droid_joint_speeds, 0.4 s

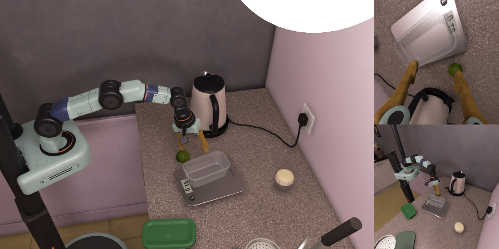R joints 28 60 47 -4 60 118, 456 -227 117, 17 -16 -97, -57 79 -23, 78. Torso joints 830. Camera -62 -942 1080, 41 59 -70, 82 -57 0

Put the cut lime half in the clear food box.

[-0.25, -0.06, 0.15, -0.35, 0.04, -0.22, 0.22, 0.000]
